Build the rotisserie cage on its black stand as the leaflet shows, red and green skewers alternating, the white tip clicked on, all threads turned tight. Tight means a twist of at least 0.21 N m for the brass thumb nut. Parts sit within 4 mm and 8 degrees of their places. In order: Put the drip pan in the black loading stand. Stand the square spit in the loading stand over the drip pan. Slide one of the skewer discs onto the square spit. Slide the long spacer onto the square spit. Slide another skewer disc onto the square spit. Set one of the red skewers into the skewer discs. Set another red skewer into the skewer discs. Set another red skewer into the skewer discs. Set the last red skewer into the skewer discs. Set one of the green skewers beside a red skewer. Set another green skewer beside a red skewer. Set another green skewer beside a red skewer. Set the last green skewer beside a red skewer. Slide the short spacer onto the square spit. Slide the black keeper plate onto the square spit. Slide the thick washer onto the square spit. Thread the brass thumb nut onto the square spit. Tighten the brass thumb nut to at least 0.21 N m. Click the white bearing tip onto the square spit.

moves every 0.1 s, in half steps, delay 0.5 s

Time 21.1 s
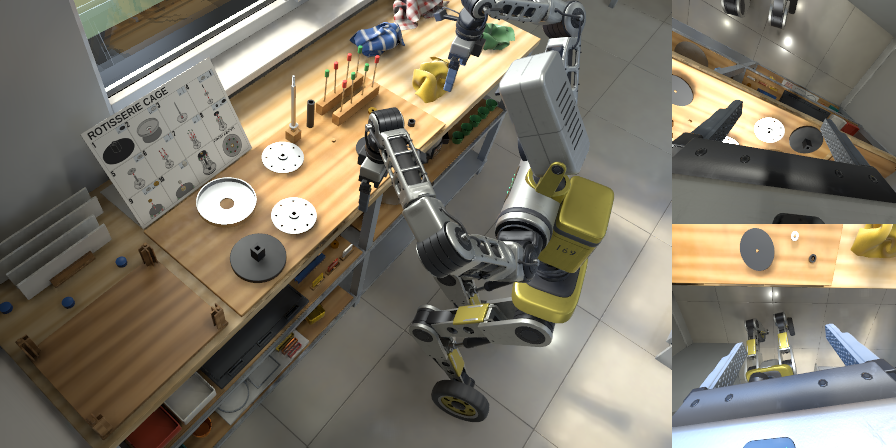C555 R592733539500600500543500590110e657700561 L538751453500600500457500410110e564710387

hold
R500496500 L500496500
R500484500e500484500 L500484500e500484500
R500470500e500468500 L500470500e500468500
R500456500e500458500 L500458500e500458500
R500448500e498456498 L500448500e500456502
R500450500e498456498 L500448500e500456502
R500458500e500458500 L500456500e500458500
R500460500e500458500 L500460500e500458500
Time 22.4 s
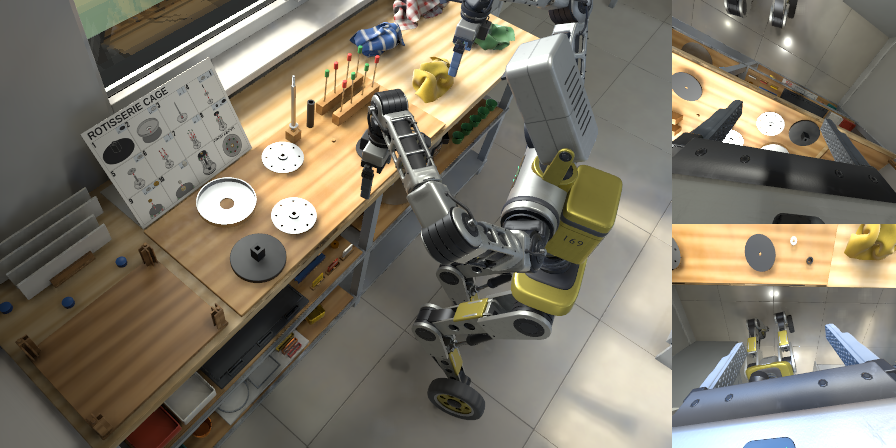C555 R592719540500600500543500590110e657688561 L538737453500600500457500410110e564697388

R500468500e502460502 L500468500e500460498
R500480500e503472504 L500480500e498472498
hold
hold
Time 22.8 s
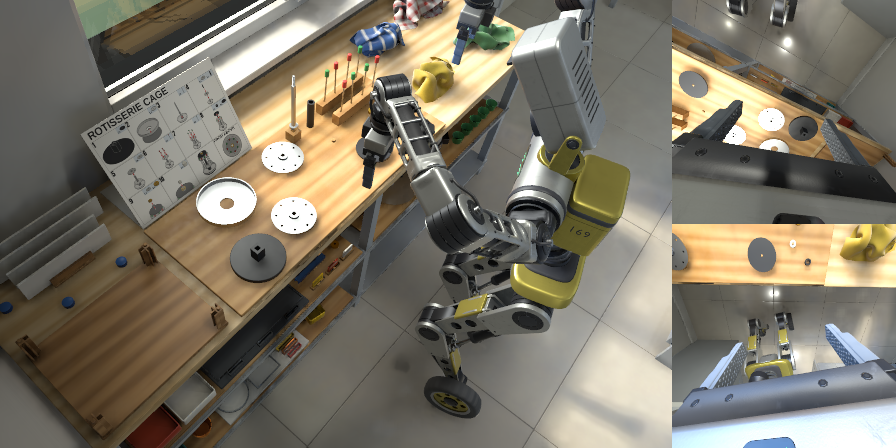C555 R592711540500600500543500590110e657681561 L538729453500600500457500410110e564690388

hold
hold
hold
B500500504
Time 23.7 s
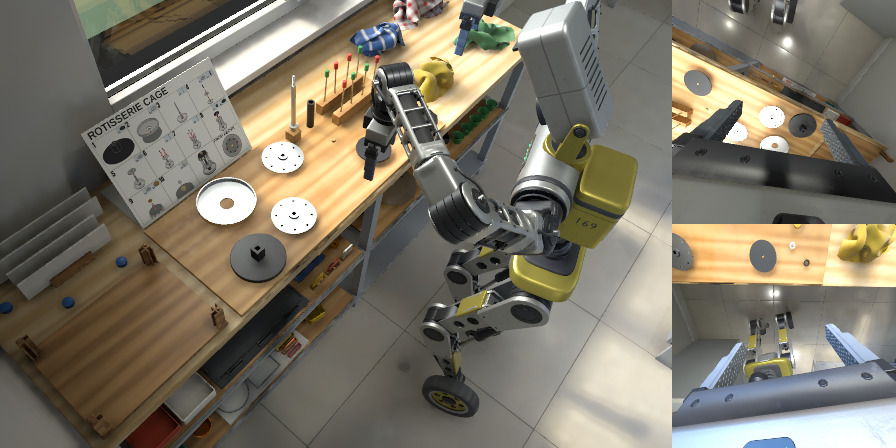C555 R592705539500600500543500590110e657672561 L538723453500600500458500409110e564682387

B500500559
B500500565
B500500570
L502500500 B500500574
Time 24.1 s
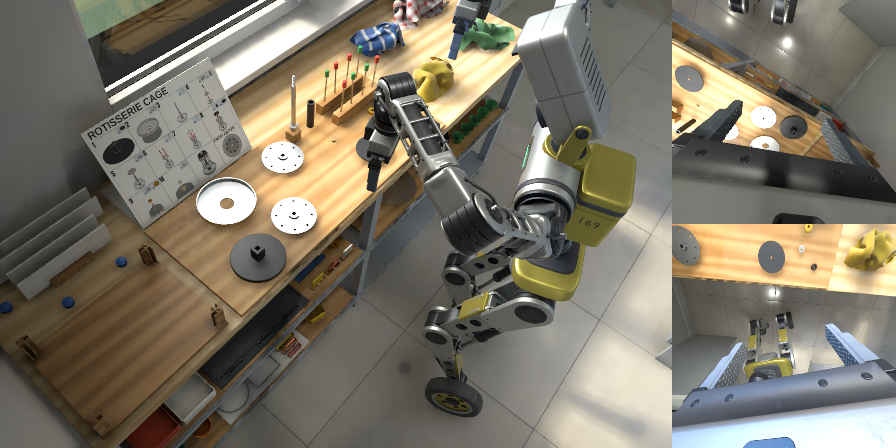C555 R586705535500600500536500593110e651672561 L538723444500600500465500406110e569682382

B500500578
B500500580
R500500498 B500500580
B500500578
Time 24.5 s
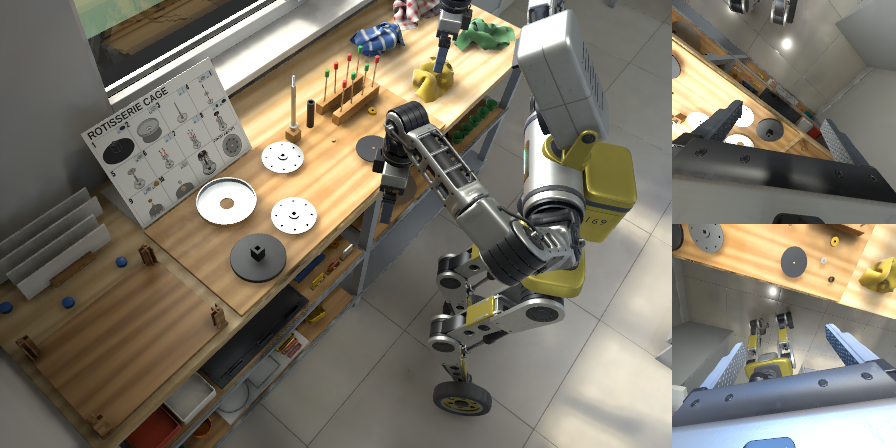C555 R571705519500600500515500599110e627672558 L544723420500600500485500401110e588682365

B500500576
B500500573
B500500569
B500500563
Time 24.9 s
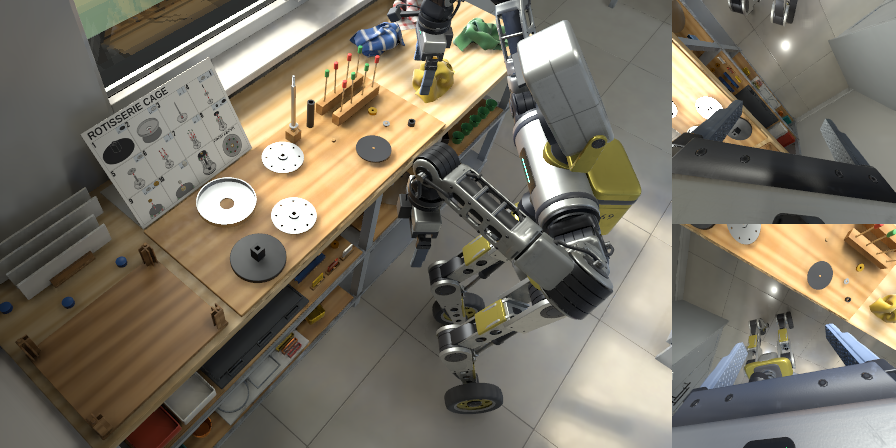C555 R559705498500600500491500600110e603672550 L556723396500600500509500400110e612682352

R498500502 B500500556
B500500548
B500500540
L498500500 B500500530
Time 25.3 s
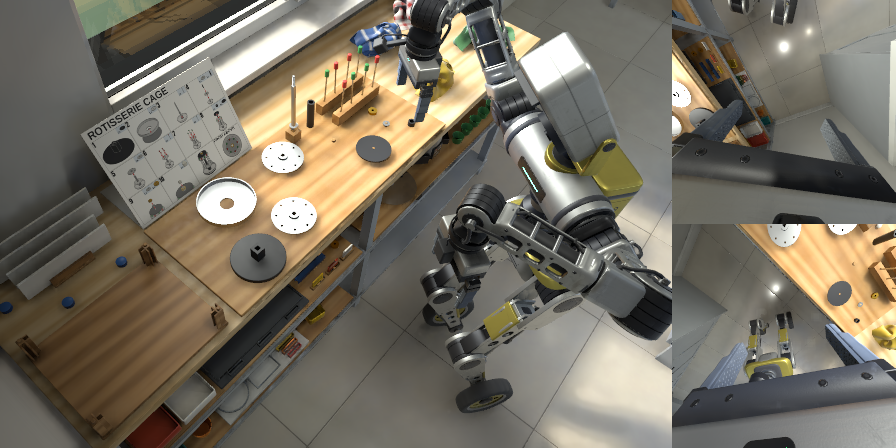C555 R552705476500600500469500595110e584672537 L572723376500600500531500405110e636682346

R500500502 B500500520
B500500510
L498500502 B503500503
B511500500
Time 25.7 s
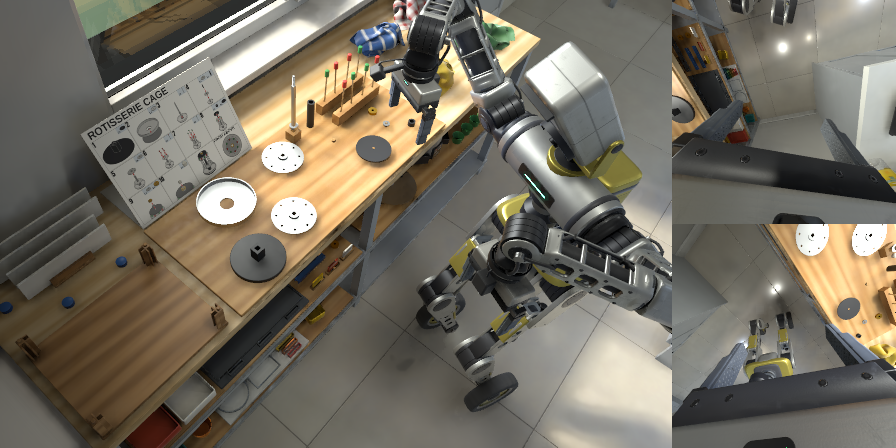C555 R550705461500600500455500589110e573672526 L585723365500600500545500411110e653682346

R498500500 B521500500
B532500500
B542500500
B551500500
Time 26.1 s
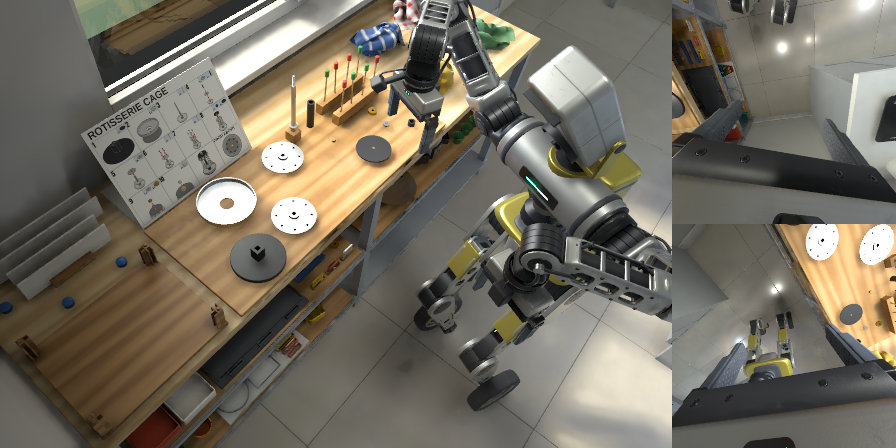C555 R550705457500600500452500587110e570672523 L589723363500600500549500413110e657682346

B557500500
B562500500
B565500500
B566500500
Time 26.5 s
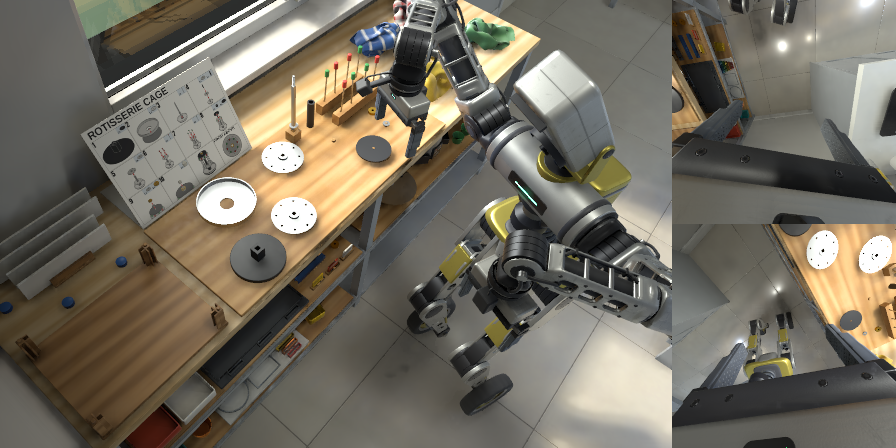C555 R541705453500600500452500588110e563673519 L579723358500600500549500413110e650682342

B566500500
B565500500
B561500500
B555500500
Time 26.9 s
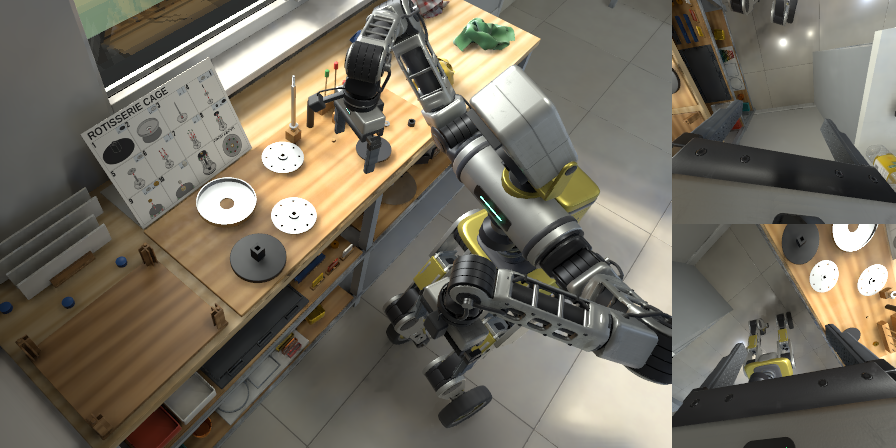C555 R519705440500600500452500588110e542673507 L557723345500600500549500413110e629682330

B548500500
B540500500
B531500500
B520500500
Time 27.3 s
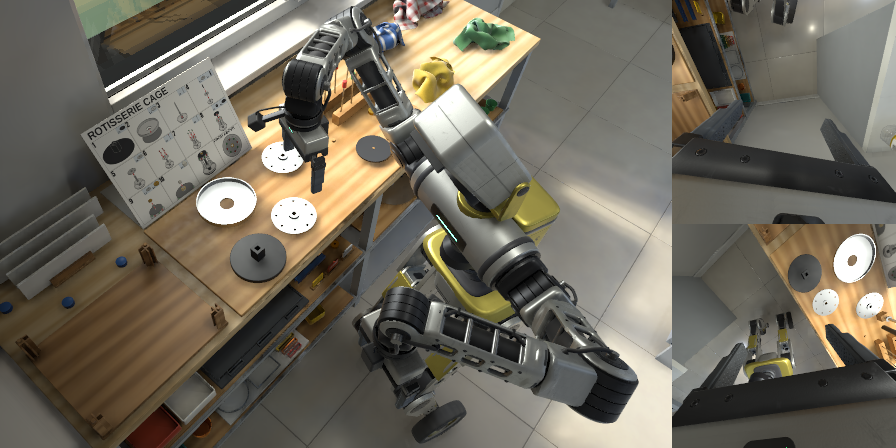C555 R493705426500600500452500588110e516673493 L531723331500600500549500413110e603682316

B510500500
B502500497
B499500489
B499500479
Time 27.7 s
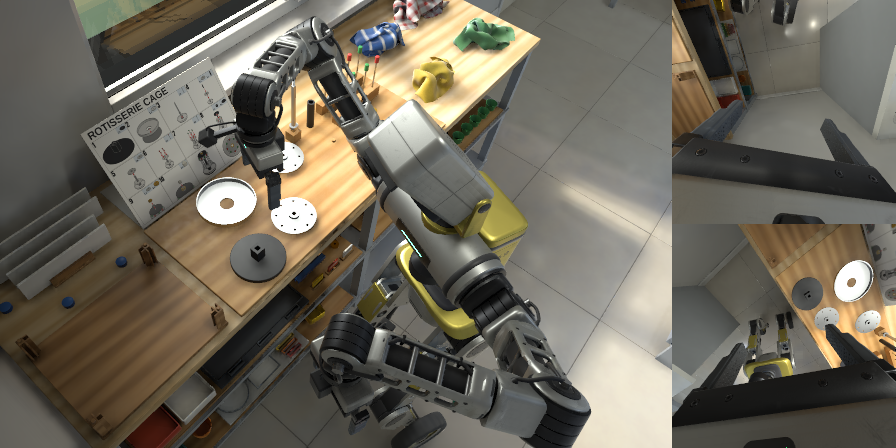C555 R475705416500600500452500588110e498673483 L514724322500600500549500413110e584682305

B500500468
L498500500 B501500459
R500500502 B501500450
L498500502 B501500443
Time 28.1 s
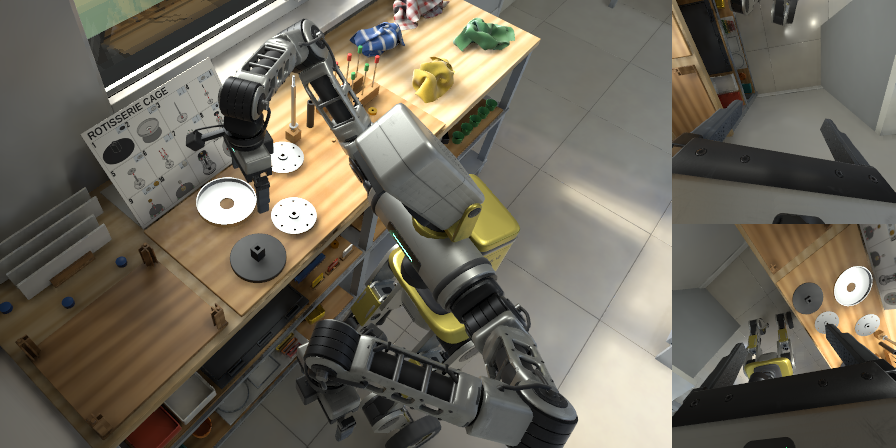C555 R473705416500600500453500588110e494672481 L510723321500600500547500412110e578682303

B500500436
B500500430
R500500502 B500500426
B500500423
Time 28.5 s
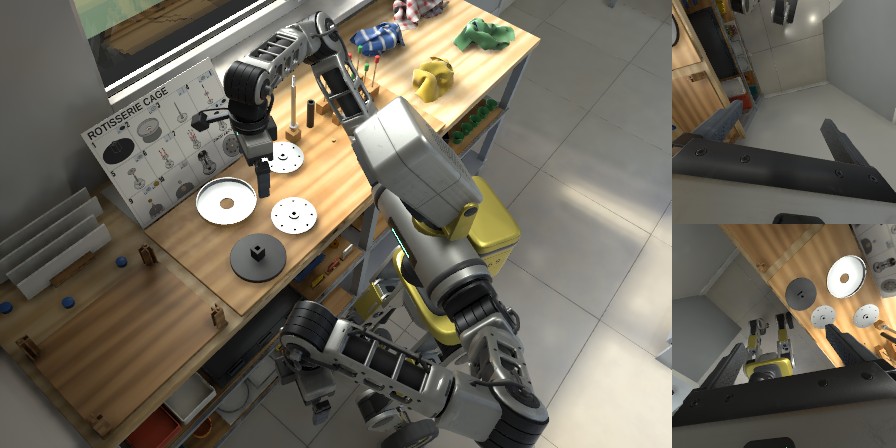C555 R473705426500600500462500592110e499672487 L501723327500600500539500408110e569682303

B500500421
B500500420
B500500421
B500500424
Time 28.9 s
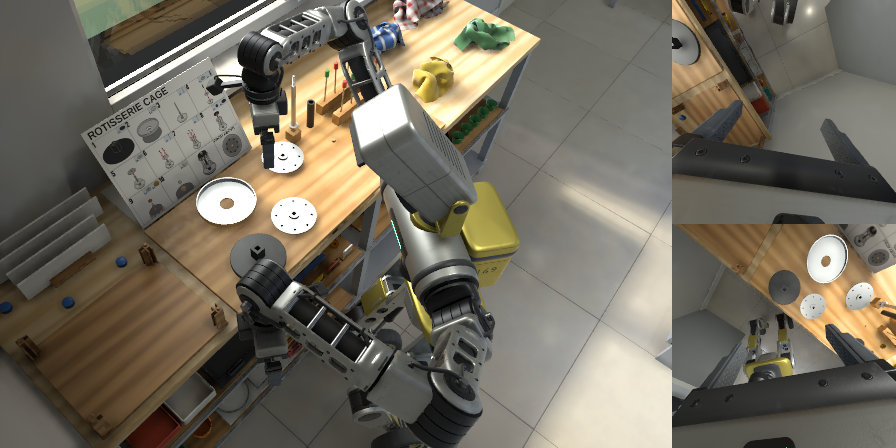C555 R478705446500600500481500598110e514673500 L484723344500600500519500402110e548682306

B500500427
B500500432
B500500438
B500500445
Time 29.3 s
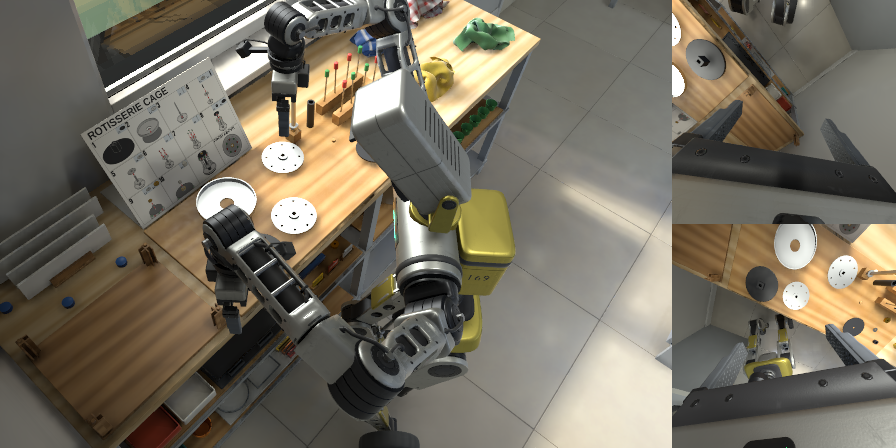C555 R489705471500600500508500600110e543673514 L469723370500600500492500400110e517682318

B500500453
R500500498 B500500462
L500500498 B500500471
B500500481
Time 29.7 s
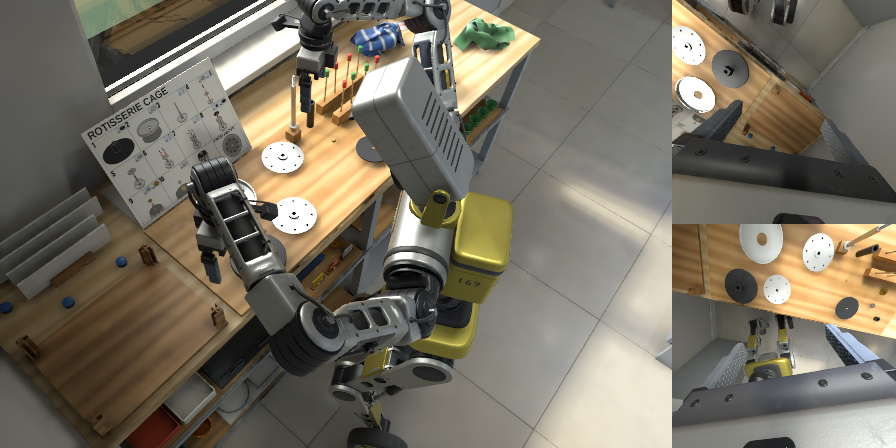C555 R501705485500600500526500596110e559673518 L462723391500600500474500403110e502682329

R498500498 B500500492
L500500498
hold
hold
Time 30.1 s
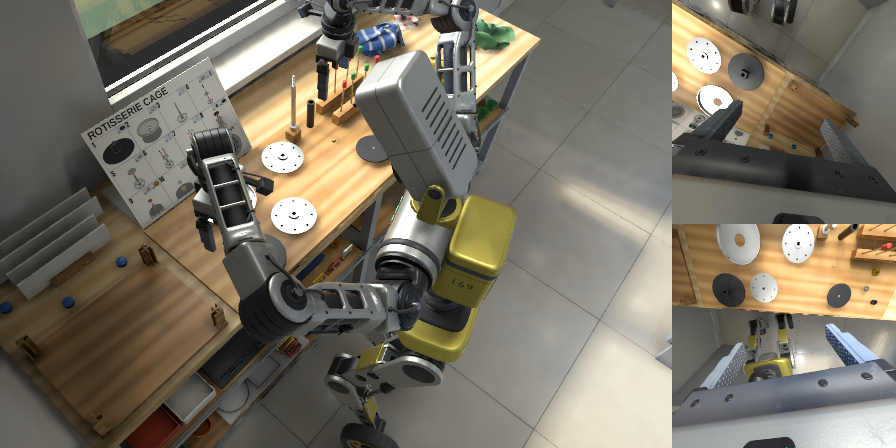C555 R512705495500600500540500592110e577673519 L460723407500600500460500408110e488682342

hold
R486522501500502502460
R468546502503504504460e477520519
R452572506506506507460
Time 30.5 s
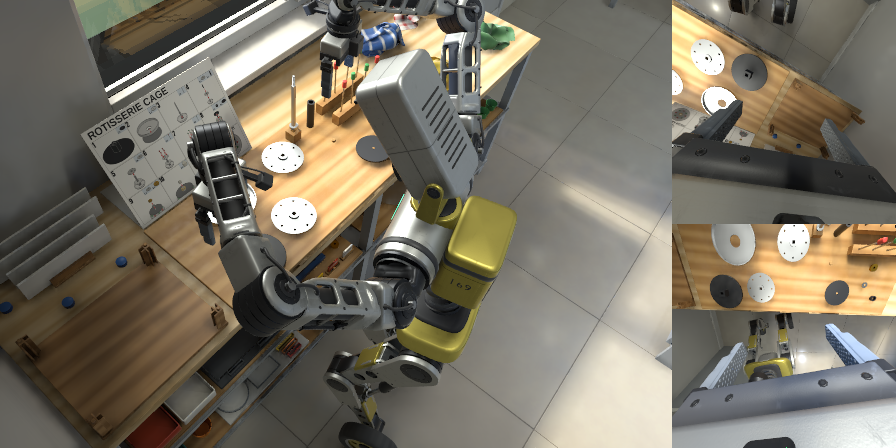C555 R513705495500600500541500591110e578673518 L460723408500600500459500409110e488682343

R442586508506508509460
R440592506506508509473
R438594506506508509500e462516504
R436594507504508511500e459516500
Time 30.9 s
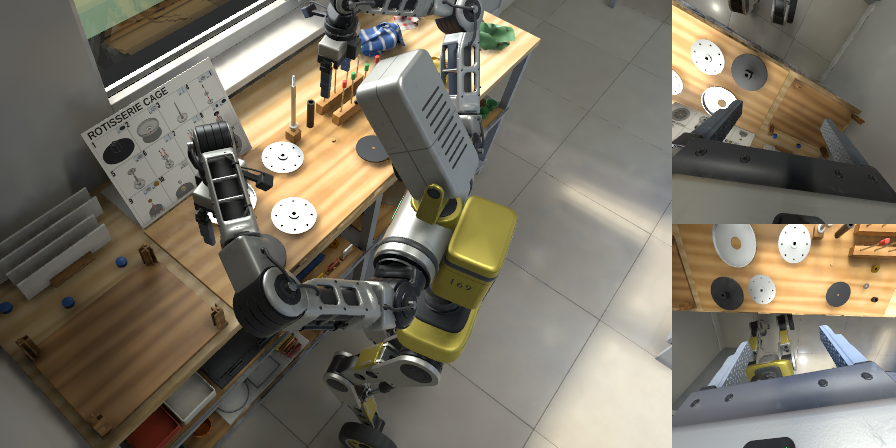C555 R511708495499600500542500591080e577673519 L460723408500600500459500409110e488682343

R436594507504508511500e453518499
R438594506506506509500e448520496
R438594506506506509500e443534501
R436594507506508511500e442546506
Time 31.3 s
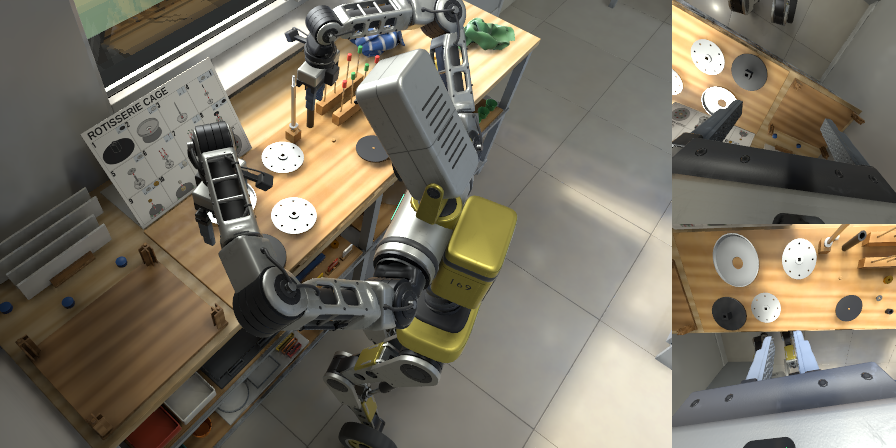C555 R497729497493600506548499588028e567679522 L460723408500600500459500409110e488682343

R436594509506508511500e440542498
R436592507506508511500e440548494
R436592507506508511500e440560496
R436594507506508511500e440558488
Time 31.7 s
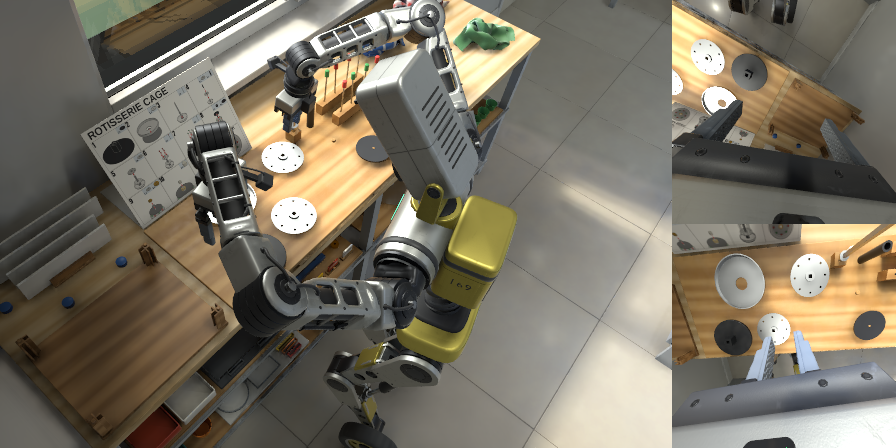C555 R483750498486599510553498585028e556684522 L460723408500600500459500409110e488682343

R436592509506508511500
R438590506506508511500e448568484
R444588507504508509500
R464570505
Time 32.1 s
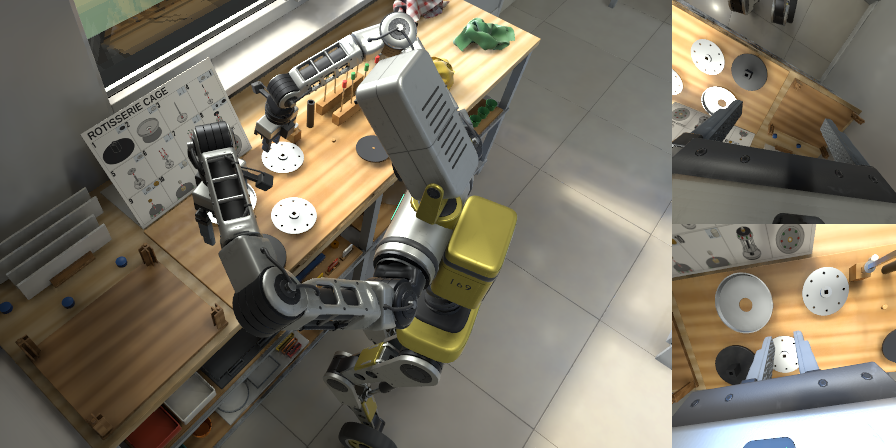C555 R471768500481597515557499582028e546692522 L460723408500600500459500409110e488682343

R482546504503502504500
R494522501
hold
hold
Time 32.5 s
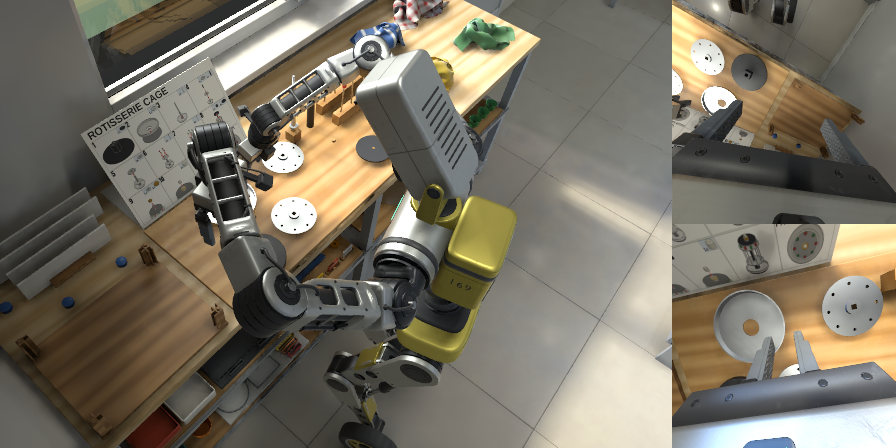C555 R457791501475595520563500578028e531709518 L460723408500600500459500409110e488682343

R501516504
R500534508e499526506
R500552512e500548512
R500558512e497548507
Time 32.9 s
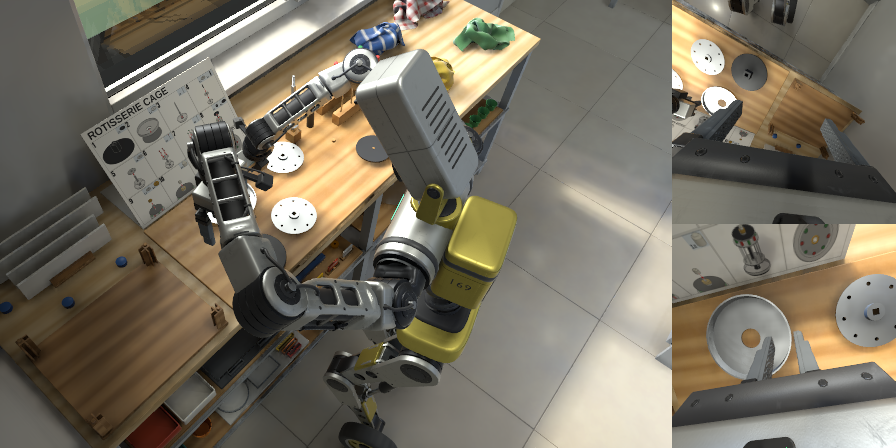C555 R455797502474594522563500577028e528713516 L460723408500600500459500409110e488682343

R500550510e496530499
R499534506
R496524503
R498522502
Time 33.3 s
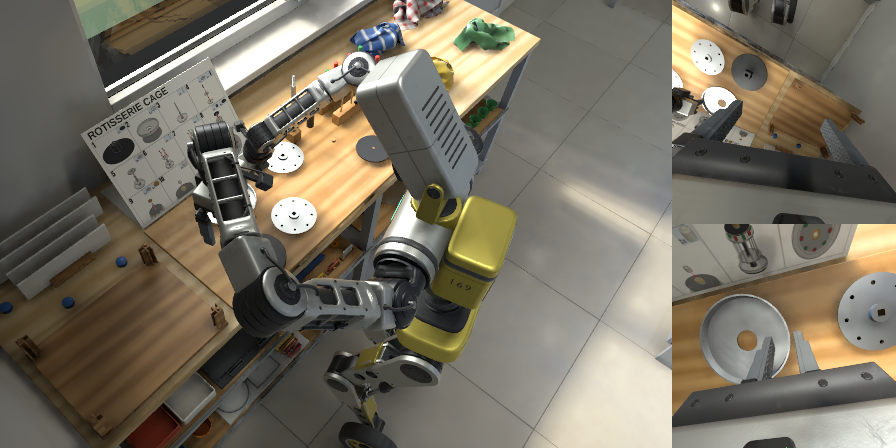C555 R455802503474594522563500577028e528716517 L460723408500600500459500409110e488682343

R498512502
hold
hold
R500500500500500502472
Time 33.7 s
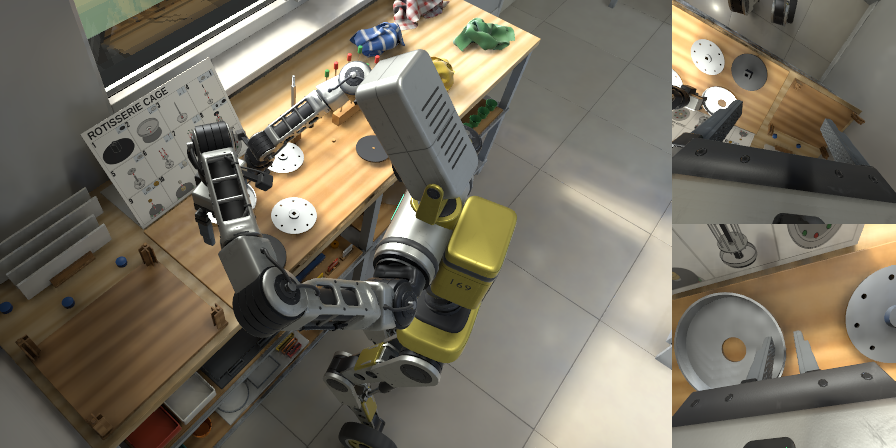C555 R454812505474594522563500577028e527725517 L460723408500600500459500409110e488682343

hold
R500500500500500500500
hold
hold
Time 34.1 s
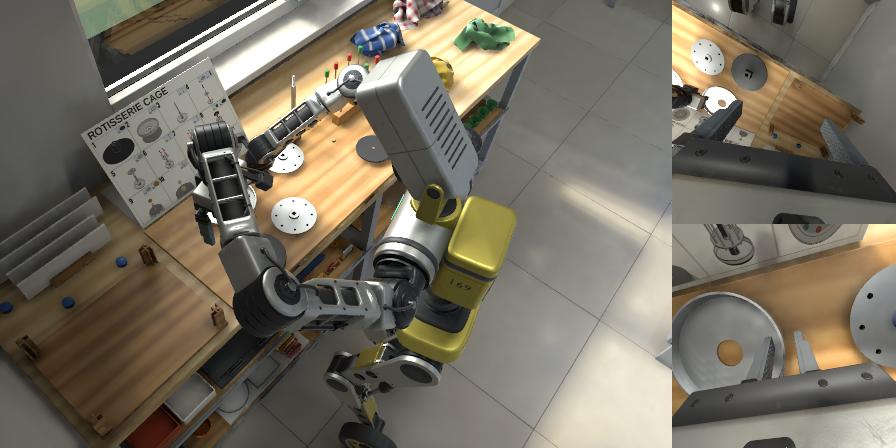C555 R454814505474594522563500577028e526726516 L460723408500600500459500409110e488682343

hold
R500482500
R501460496
R508440480498494500500
R518432460498488500500
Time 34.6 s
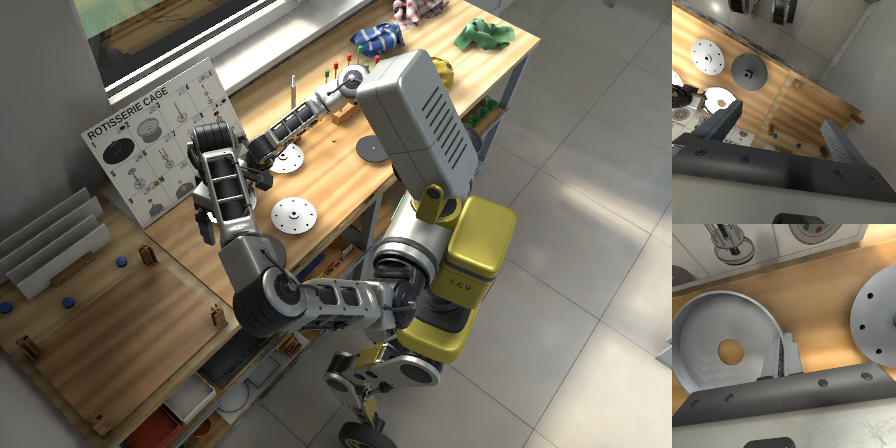C555 R454814505473594522563500577004e526726516 L460723408500600500459500409110e488682343

R527436441500484500500
R533448430500482500500
R537470419498482500500
R540486414498482500500
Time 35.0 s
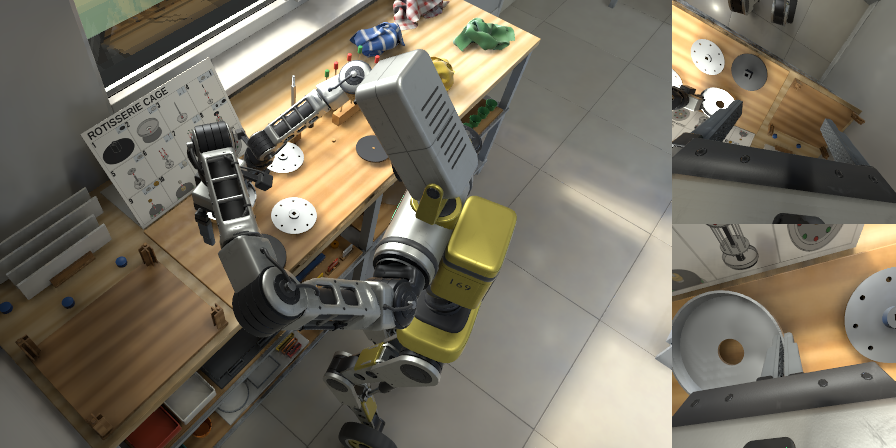C555 R455807503474594521562500579004e528721518 L460723408500600500459500409110e488682343

R543496412500480500500
R541498412500480500500
R540500416498482500500e482488471
R534502428498486500500
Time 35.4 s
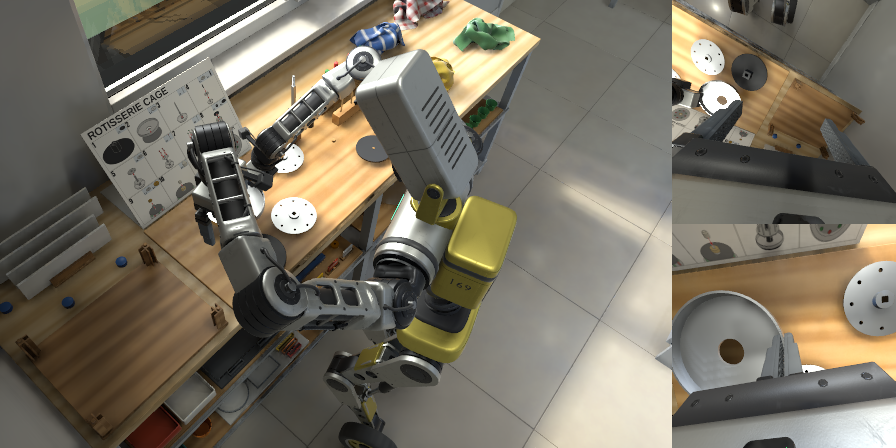C555 R462796489471594518551500586004e530712518 L460723408500600500459500409110e488682343

R523512452498490500500
R512520477
R505514493
hold
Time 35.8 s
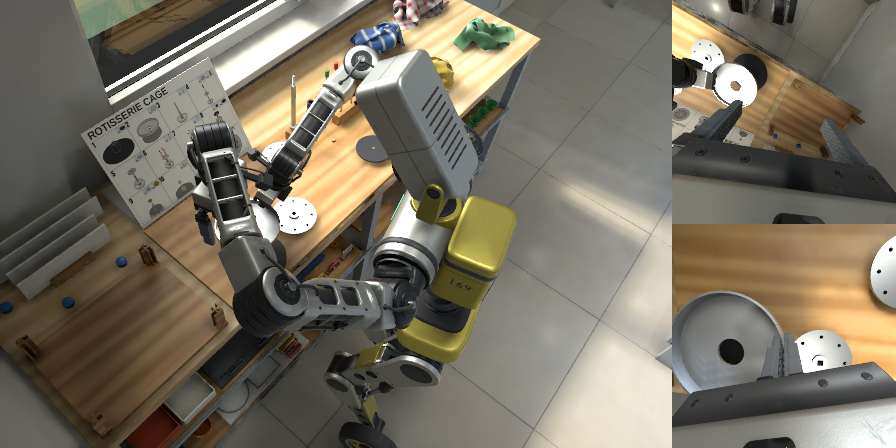C555 R470795472469594514540499592004e528710514 L460723408500600500459500409110e488682343

hold
R500500500
R500504498
R500506498
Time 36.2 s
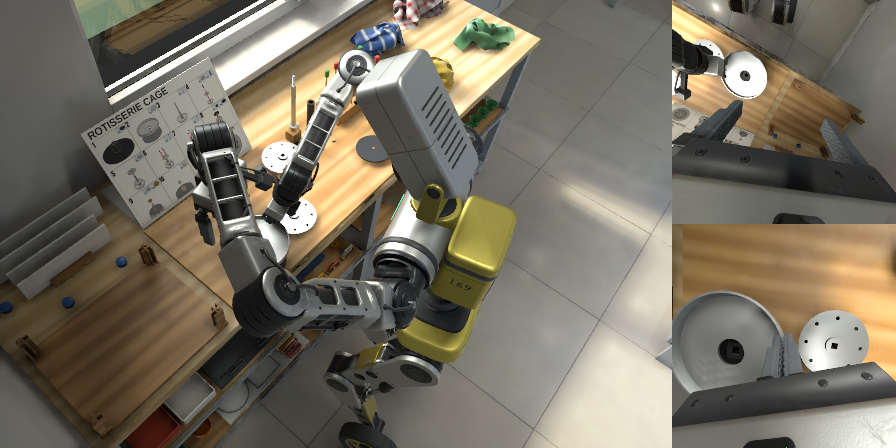C555 R474798463468594512534500594004e524710510 L460723408500600500459500409110e488682343

R502508498
R502508500
R500510500
R500510500
R500510498
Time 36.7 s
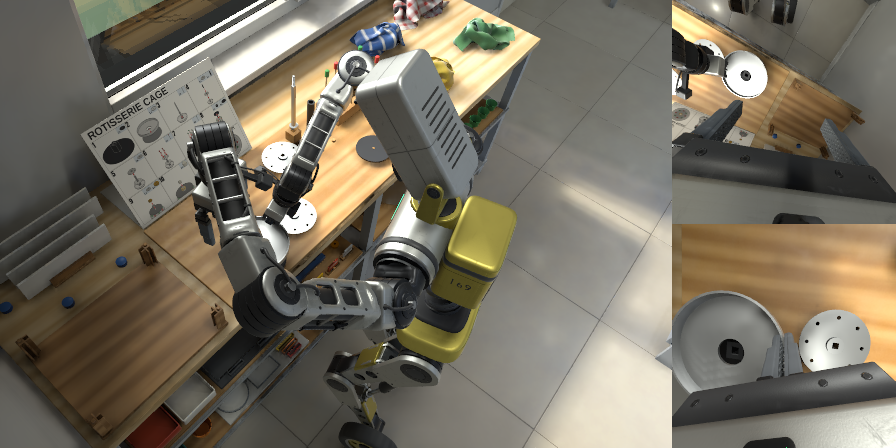C555 R474799463468594512534500594004e524711510 L460723408500600500459500409110e488682343

R500508498
R500510500498500500500
R500510500
R500510500
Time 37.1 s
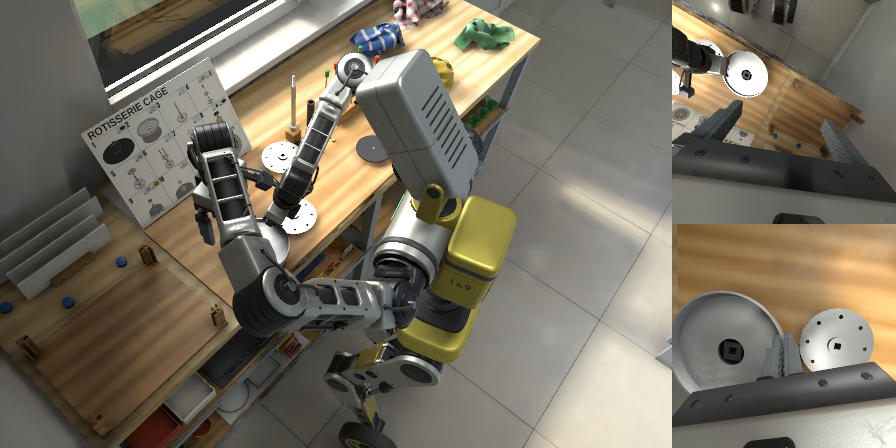C555 R474801463468594512534500594004e523712509 L460723408500600500459500409110e488682343

R500508500
R500508500
R500508500
R500510500
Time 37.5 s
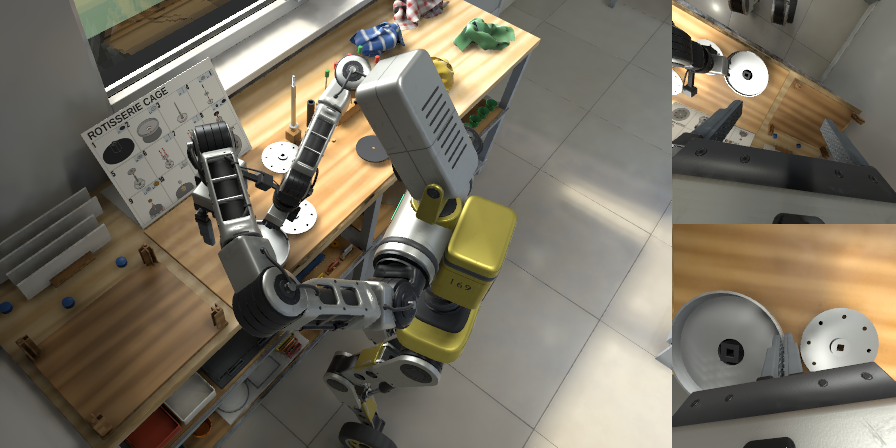C555 R474804463468594512534500594004e523714509 L460723408500600500459500409110e488682343

R500510498
R502510498
R500510500
R500510500
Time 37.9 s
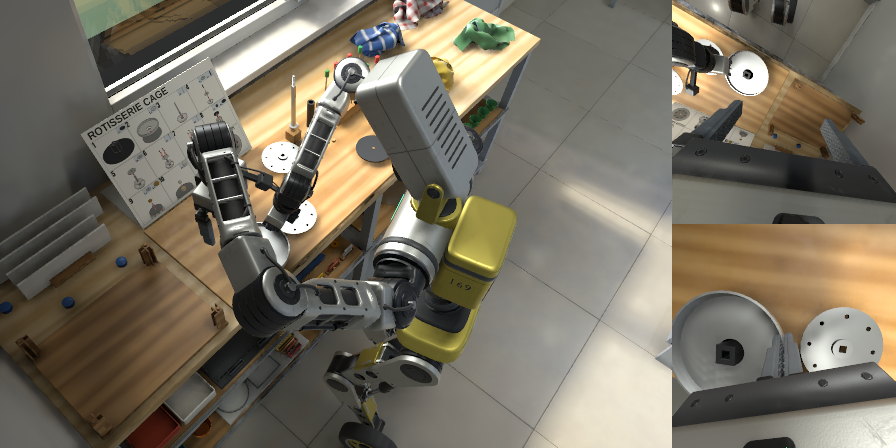C555 R474806463468594512534500594004e523715509 L460723408500600500459500409110e488682343

R500508500
R500508500
R500508500
hold
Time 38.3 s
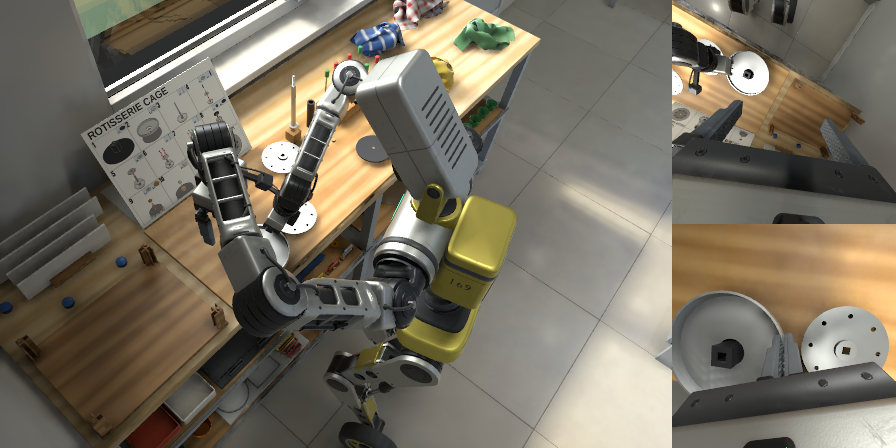C555 R474808463468594512534500594004e522717508 L460723408500600500459500409110e488682343

hold
R500498500
hold
hold
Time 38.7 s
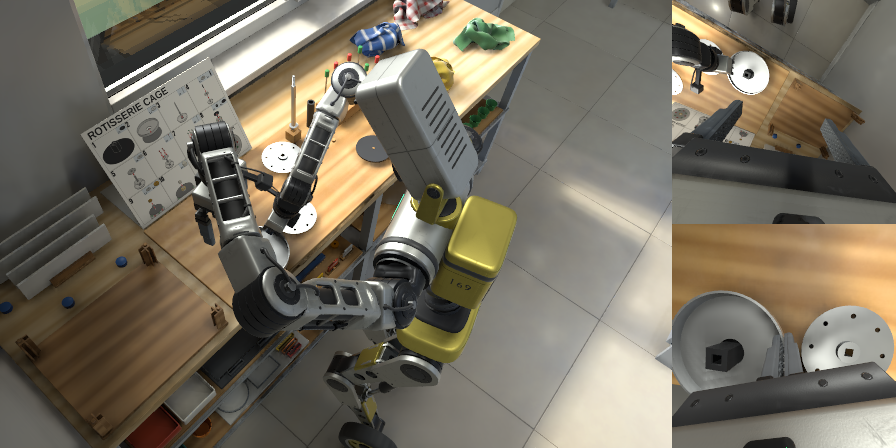C555 R474810463468594512534500594004e522718508 L460723408500600500459500409110e488682343

hold
R500500500500500502518
hold
hold
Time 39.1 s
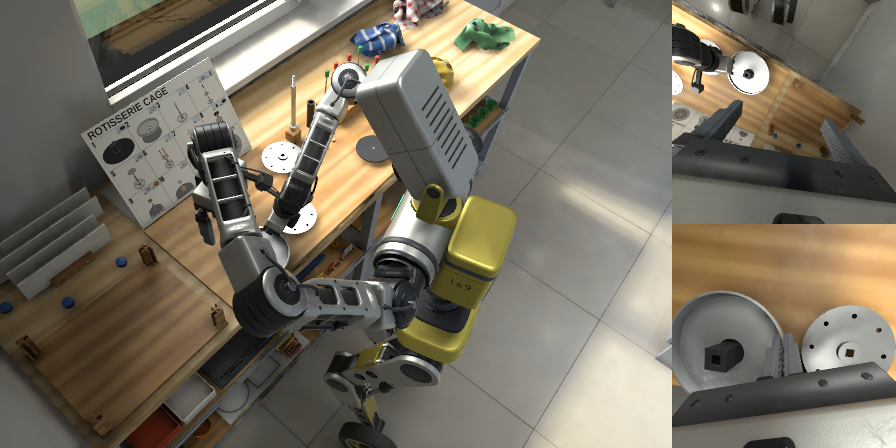C555 R474810463468594512534500594004e522718508 L460723408500600500459500409110e488682343

hold
R500492500 L496506499500500500470
R500474500500500498500 L484520493
R502454510500500498512 L469540486
R507438535500504502500 L451560479
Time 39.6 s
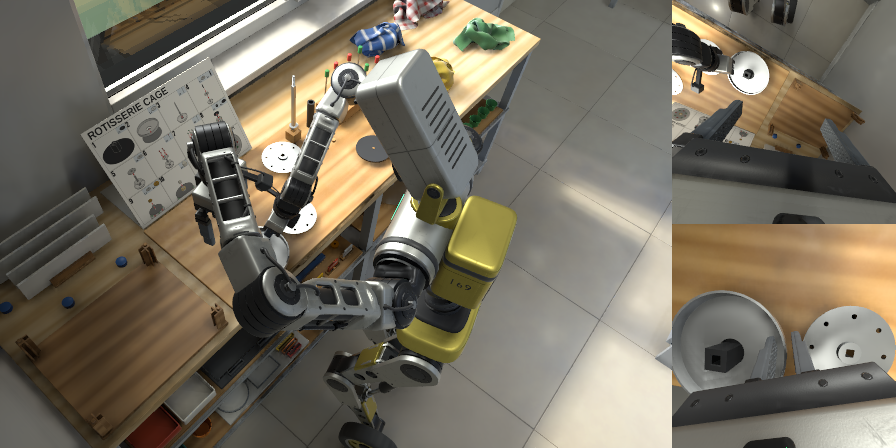C555 R474810463467594512534500594022e522718508 L460723408500600500459500409110e488682343

R512434561503506504500 L443570479
R516440578503508504500 L443570479e482530493
R516448589503510505500 L451562479e487524495
R517450593503512505500 L464544485
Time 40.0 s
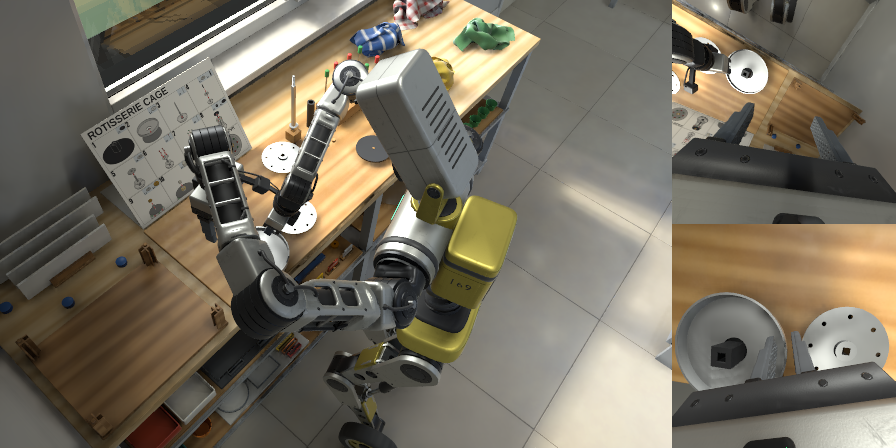C555 R474806463468594512534500594027e522717509 L458726407500600500459500409080e487683342

R517450593503510505500 L480526492
R517450593505510505500e574476542 L491512496
R517452593505510503500e576488542
R517450593503510504500e579508545 L500498500
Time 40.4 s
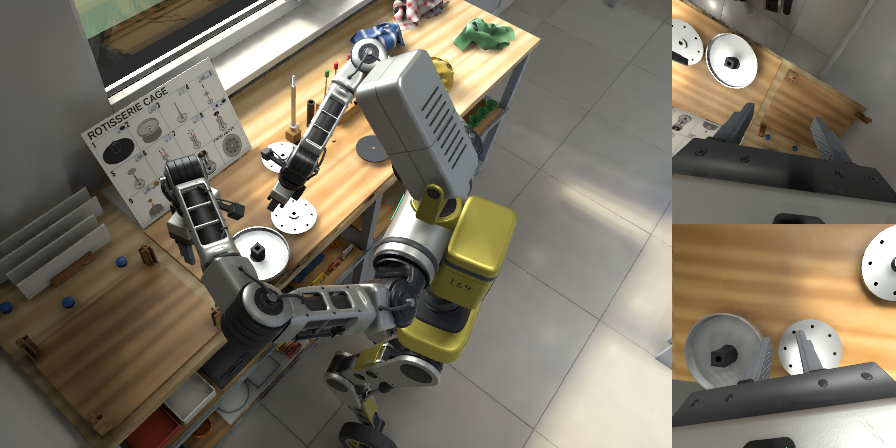C555 R477793477466593515539500592034e532708518 L446741402501600500459500409080e482690340

R517450593503512505500
R517450593503512505500
R519452592505510505500
R517450593505510505500
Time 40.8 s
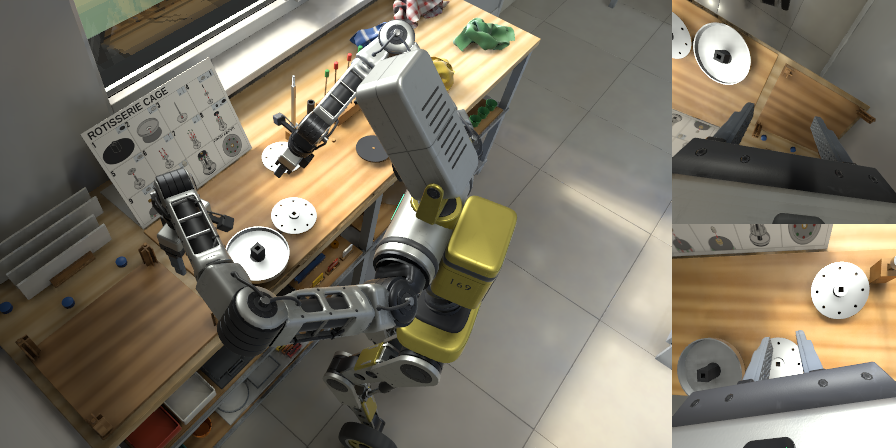C555 R481780500463591520547499588034e552702531 L442746401500600500459500409080e481693340

R517450593503510505500e560520516
R517450593503510505500e554522514
R518452590503512505500e545518509
R516452589503512505500e536510505
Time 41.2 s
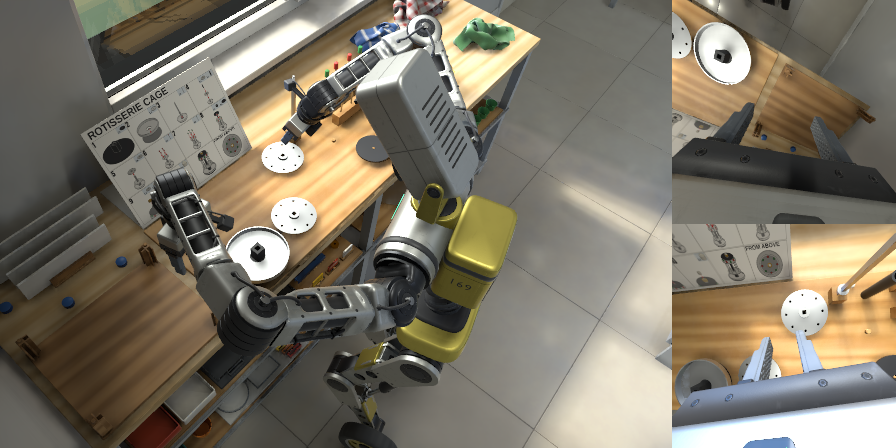C555 R485770520461589525554500584034e569704539 L442746401500600500459500409080e481693340

R514464577503508504500
R510492547503504504500
R504512522502504502500
R502512508502502500500
